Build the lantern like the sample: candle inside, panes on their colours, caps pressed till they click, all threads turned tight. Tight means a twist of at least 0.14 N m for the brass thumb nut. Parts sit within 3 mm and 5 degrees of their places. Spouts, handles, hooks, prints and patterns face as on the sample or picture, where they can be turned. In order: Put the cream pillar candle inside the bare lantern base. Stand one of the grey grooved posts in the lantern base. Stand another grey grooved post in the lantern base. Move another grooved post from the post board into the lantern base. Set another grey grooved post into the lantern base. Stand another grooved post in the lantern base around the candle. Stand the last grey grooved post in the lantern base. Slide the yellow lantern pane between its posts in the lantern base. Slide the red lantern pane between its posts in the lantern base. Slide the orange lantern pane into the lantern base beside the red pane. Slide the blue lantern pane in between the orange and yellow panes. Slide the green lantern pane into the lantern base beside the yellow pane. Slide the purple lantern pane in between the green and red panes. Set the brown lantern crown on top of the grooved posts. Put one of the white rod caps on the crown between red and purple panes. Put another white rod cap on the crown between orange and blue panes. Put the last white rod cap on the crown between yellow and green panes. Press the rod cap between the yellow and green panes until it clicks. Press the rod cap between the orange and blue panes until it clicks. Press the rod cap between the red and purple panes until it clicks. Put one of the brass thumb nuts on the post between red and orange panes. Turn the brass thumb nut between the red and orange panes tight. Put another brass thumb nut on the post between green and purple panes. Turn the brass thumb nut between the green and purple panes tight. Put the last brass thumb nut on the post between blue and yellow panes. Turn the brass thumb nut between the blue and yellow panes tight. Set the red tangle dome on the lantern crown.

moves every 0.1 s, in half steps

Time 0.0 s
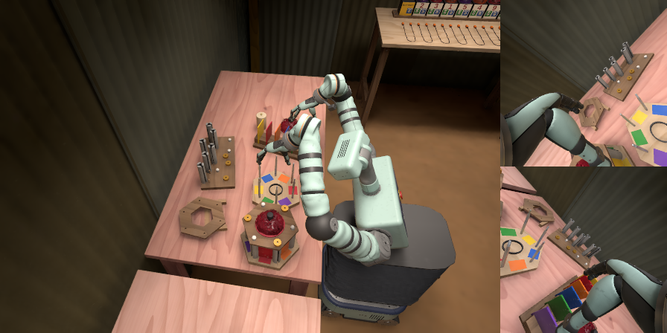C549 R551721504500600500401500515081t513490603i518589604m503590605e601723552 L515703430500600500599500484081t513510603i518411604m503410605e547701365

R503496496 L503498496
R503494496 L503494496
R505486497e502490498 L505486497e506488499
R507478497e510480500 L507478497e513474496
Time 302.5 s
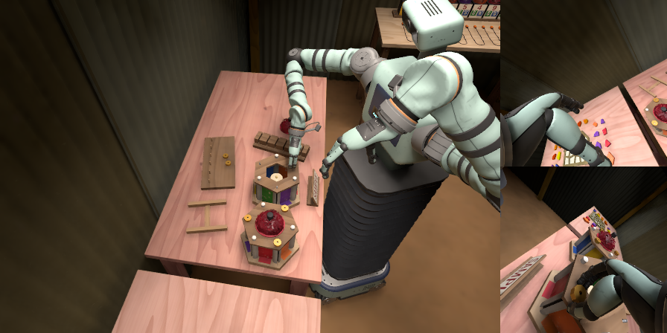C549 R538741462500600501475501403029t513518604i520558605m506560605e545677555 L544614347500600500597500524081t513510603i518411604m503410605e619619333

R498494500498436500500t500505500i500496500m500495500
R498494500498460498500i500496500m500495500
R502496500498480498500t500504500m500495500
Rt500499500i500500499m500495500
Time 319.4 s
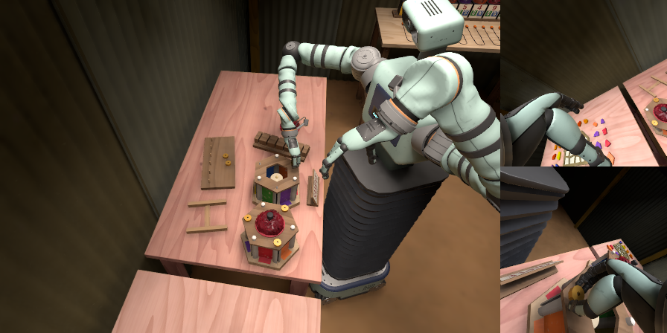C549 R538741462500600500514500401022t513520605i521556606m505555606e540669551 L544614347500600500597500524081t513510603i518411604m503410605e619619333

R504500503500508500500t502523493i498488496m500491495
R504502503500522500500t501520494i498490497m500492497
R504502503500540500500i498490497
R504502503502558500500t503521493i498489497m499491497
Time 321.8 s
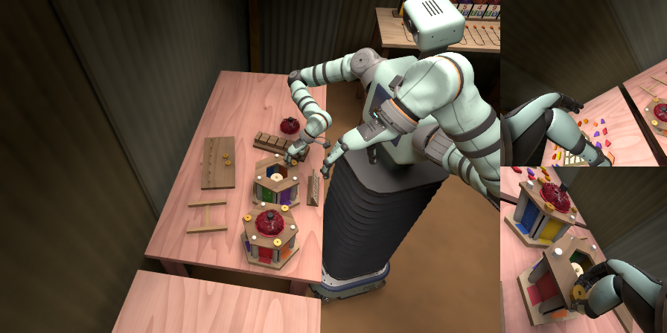C549 R538741462500600500406500467017t510524604i522553605m505553605e547700543 L545614347500600500597500524081t513510603i518411604m503410605e619619333

hold
hold
Rt516526489
R500502502500500500500t513520493i498491497m499492497
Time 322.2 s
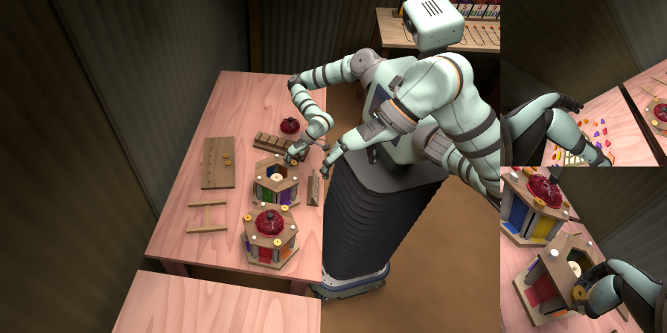C549 R538741462500600500402500478017t509524604i521553605m505554605e547701541 L544614347500600500597500524081t513510603i518411604m503410605e619619333

R500500502500488500500t504507499i499497499m500497499
R500498502500476500500t500499500i500501500m500501500
R500498502500482500500t500499500i500501500
Rt500499500i500502500m500502500
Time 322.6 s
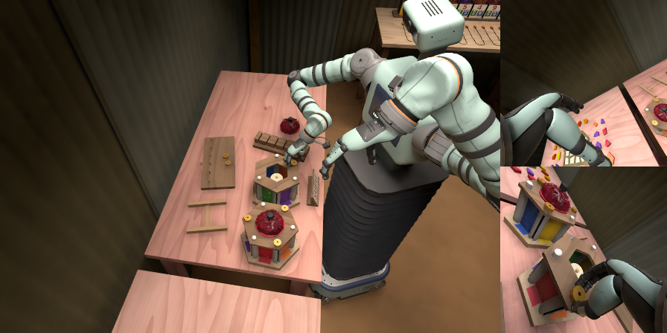C549 R538741462500600500406500467020t508522604i521554605m505554605e546698544 L544614347500600500597500524081t513510603i518411604m503410605e619619333

R502498502t500498500i500502500m500503500
Rt501495500i500506500m500506500
Rt503492500i499508500m500507500
R502498500500494500500t504495500
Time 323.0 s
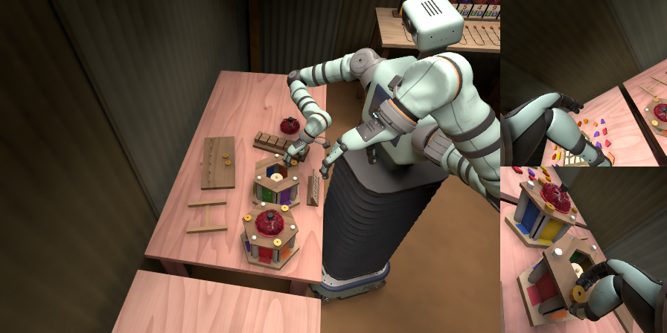C549 R538741462500600500406500467030t509517604i521559605m505560605e546698544 L544614347500600500597500524081t513510603i518411604m503410605e619619333

R504496501500484500500t503498500
R504494501500464500500
R504496501500438500500m500501500
R504498503500418500500t501506500i500495500m500495500e497430548
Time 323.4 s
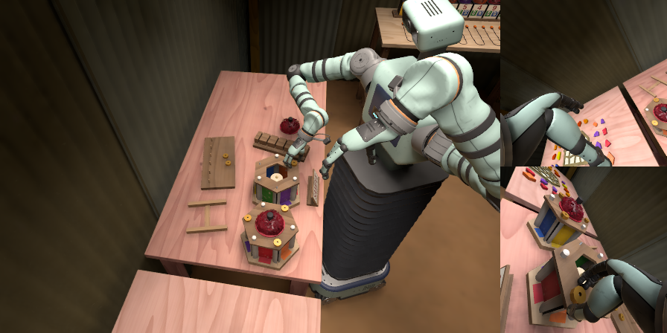C549 R538741462500600501415501448035t512515604i520563605m505563605e546692549 L544614347500600500597500524081t513510603i518411604m503410605e619619333

R502496502498406500500m500495500
R500496502498412498500i500495500
R500496502498430498500t500504500i500495500m500495500
R500496500498456500500t500504500i500495500m500495500
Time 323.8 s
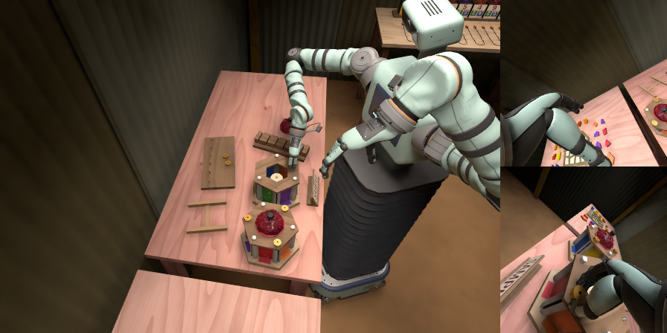C549 R538741462500600501468501405024t513521604i520557605m505557605e544677555 L544614347500600500597500524081t513510603i518411604m503410605e619619333

R500496500498482500500i500495500m500495500
R502496500t500501500i500499500m500499500
R502496500500500500500t501510497i499495498m500496498
Rt502521493i498490496m500492496
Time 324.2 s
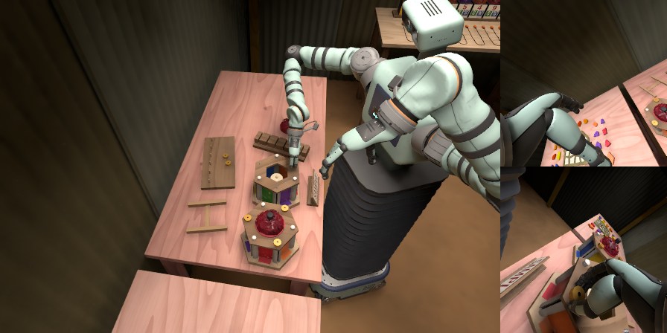C549 R538741462500600500476500403022t513521605i520555606m505555606e544676555 L544614347500600500597500524081t513510603i518411604m503410605e619619333

Rt503528489i498487495m499488494
R502498500500508500500
R504500501500522500500i498486496m499488495
R502502500500534500500
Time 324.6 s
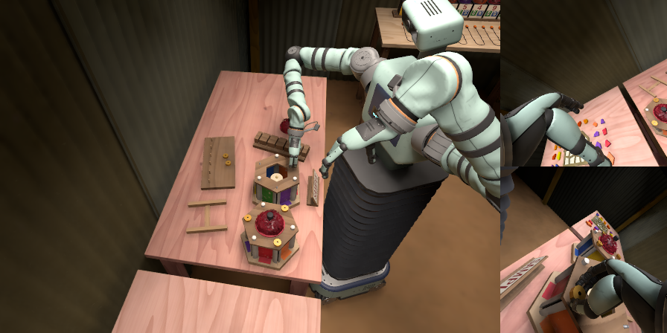C549 R538741462500600500469500405018t512524604i520554605m505554604e544677555 L544614347500600500597500524081t513510603i518411604m503410605e619619333

R502502500500544500500
R502500500500548500500
R500500502500550500500
R500500502500550502500t510526490m500487495
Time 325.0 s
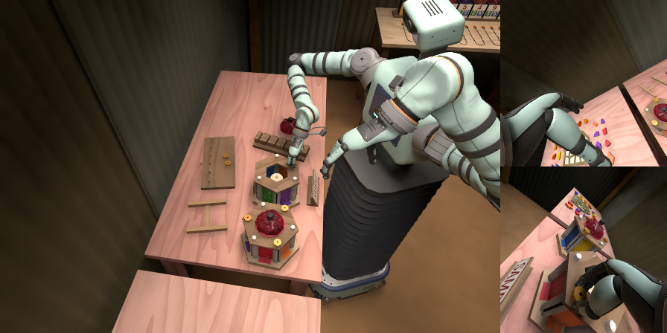C549 R538741461501600500439500421016t506524603i520552605m505554605e546685554 L544614347500600500597500524081t513510603i518411604m503410605e619619333

R500500502502550502500
R499500504502542500500t515526490i498490496m499486494
R499500504500522500500
Rt518527489
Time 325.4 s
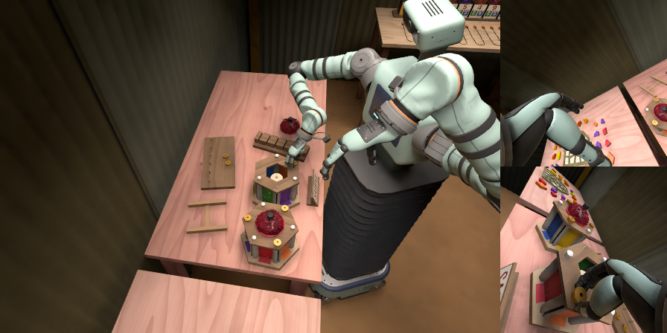C549 R538741461500600500420500440016t503524603i520551605m506555605e547692550 L544614346500600500597500524081t513510603i518411604m503410605e619619333

hold
Rt519527489
R499500504502496500500t512516496i498494498m499492497
R499498504502482500500t501501500i500499500m500499500
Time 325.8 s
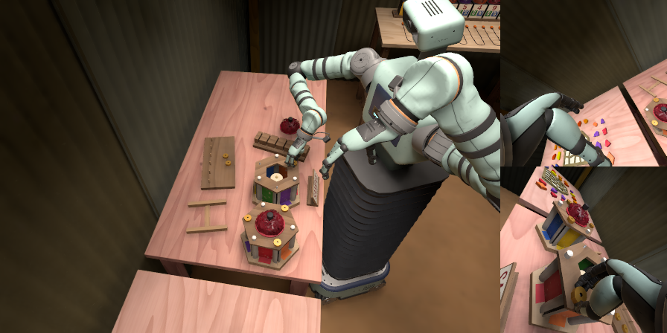C549 R538741461500600500421500439016t504524603i521551605m505555605e546692550 L544614347500600500597500524081t513510603i518411604m503410605e619619333

R499496504500476500500t500499500i500501500m500501500
Rt500499500i500501500m500502500
Rt500499500i500502500m500502500
Rt500498500i500502500m500503500
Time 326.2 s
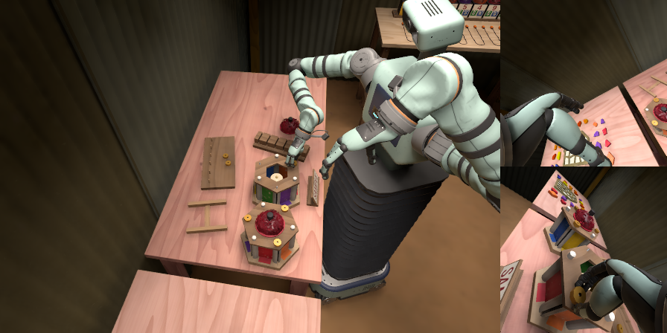C549 R538741461500600500428500431020t503522603i521553605m505556605e547689552 L544614347500600500597500524081t513510603i518411604m503410605e619619333

R502498502t503492500i500509500m500507500
Rt506493501i500511500m500506500
Rt507496501i499509500
R504500501t506499501i499503500
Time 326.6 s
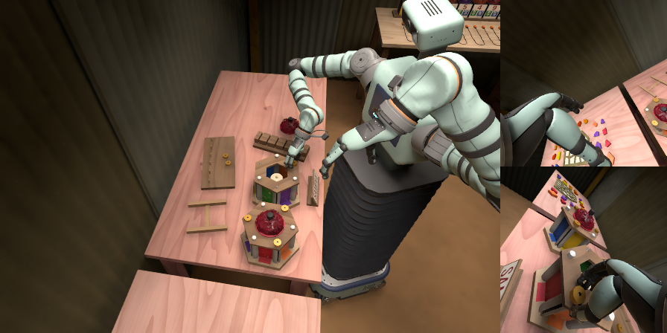C549 R538741462500600500428500431034t507516604i521562605m505563605e547689552 L544614347500600500597500524081t513510603i518411604m503410605e619619333

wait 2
Rt501500500
hold
R502498502500498500500
R502496502500488500500e495482503
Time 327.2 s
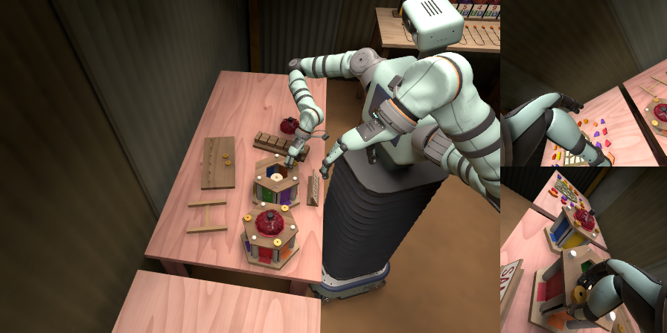C549 R538742462500600500428500431035t512515605i520563605m505563605e547689552 L544614347500600500597500524081t513510603i518411604m503410605e619619333

R502494502500476500500t501503500i500498500m500498500
R502494500500460500500t501505500i500496500m500495500
R502496500500448500500t500505500i500496500m500495500
R502498502500450500500t500505500i500496500m500495500
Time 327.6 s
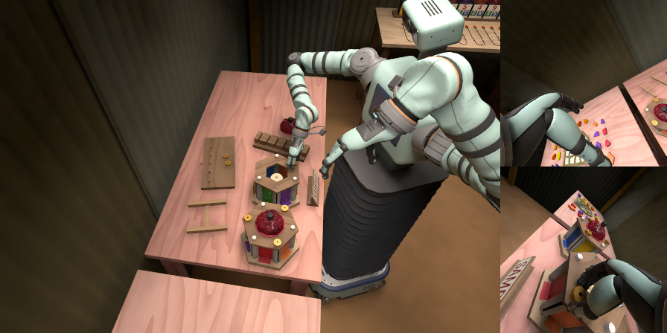C549 R538741462500600501450500413028t513519605i520560605m505559605e545682554 L544614347500600500597500524081t513510603i518411604m503410605e619619333

R502498502500460500500t500504500i500496500m500495500
R500496500500478500500t500505500i500496500m500495500
Rt500500499i500496500m500497500
Ri500496500m500500499
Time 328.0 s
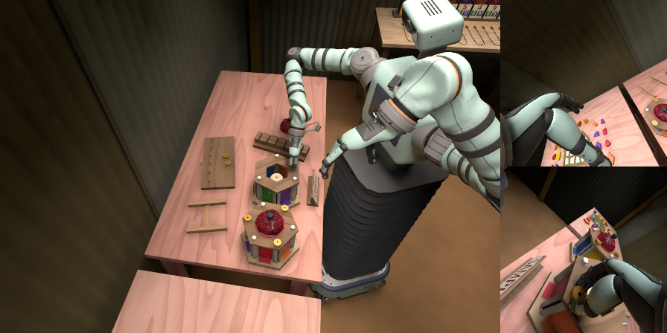C549 R538741462500600501467500405022t513521605i520555605m505555606e544678555 L544614347500600500597500524081t513510603i518411604m503410605e619619333

Rt500500499i500498500
Rt500512498i499497499m500494498
R504498503500502500500t501521495i498493498m500490497
R504500503500514500500t501516496i499495498m500493498
R502502502500530500500t502516495i499494498m499492497
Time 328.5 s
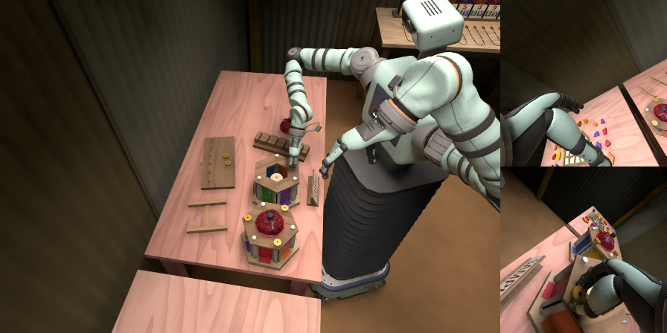C549 R538741462500600501465501406019t513523604i520555605m506555605e545679555 L544614347500600500597500524081t513510603i518411604m503410605e619619333

R502502500500540500500t503518494i499492497m499490496
R502502500500546500500t504521493i499491497m499489496
R500502500500550500500t506523492i498490497m499488495
R500500502500552500500t508526490i498490497m499486494
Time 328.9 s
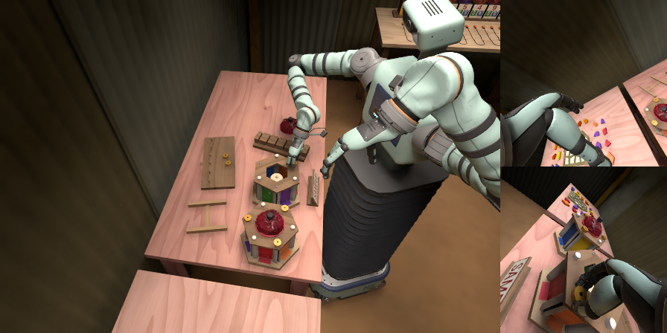C549 R538742462500600500435501424018t507524604i520553604m505555605e546686553 L545614347500600500597500524081t513510603i518411604m503410605e619619333

R500500502500550502500t511527490i498490497m499485494
R500500502500548502500t513527490
R499500504500532500500t515527489m500485493
R499500506500514500500
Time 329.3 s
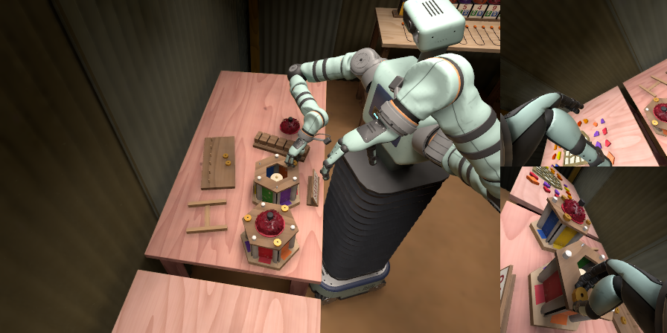C549 R538742461500600500415500447016t506524604i520550604m505555605e547694548 L545614346500600500597500524081t513510603i518411604m503410605e619619333

hold
Rt514527489i498493497m498483492
R499500506502500500500
R499500504502488500500t515527489
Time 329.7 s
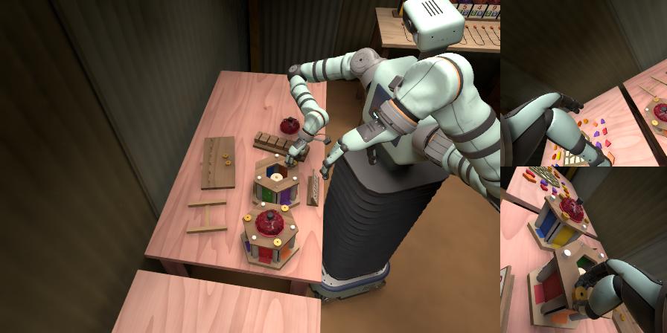C549 R538742461500600500415500448016t507525604i521551604m507556605e547694548 L544614347500600500597500524081t513510603i518411604m503410605e619619333

R499498504500476500500t513522492i498493498m498486494e495474515
R499496506500480500500t504509498i499498499m499495498
Rt497500499i501500500m501501500
R499498504t497499499i500501499m501502500
